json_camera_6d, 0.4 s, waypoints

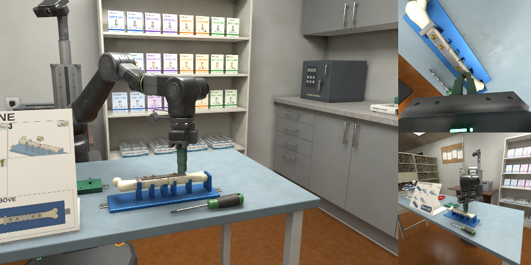R -49 103 895, 0 98 21, 20 -21 96, 8. Base. Camera 1227, 1 -98 -21
{"arm": {"position": [-0.049, 0.103, 0.895], "rotation": [-0.980, -0.045, 0.192, 0.197, -0.208, 0.958], "gripper": 0.008}, "base": [0.000, 0.000, 0.000]}

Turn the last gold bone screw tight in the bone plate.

{"arm": {"position": [-0.050, 0.103, 0.895], "rotation": [-0.506, -0.188, 0.841, 0.862, -0.110, 0.494], "gripper": 0.000}, "base": [0.000, 0.000, 0.000]}
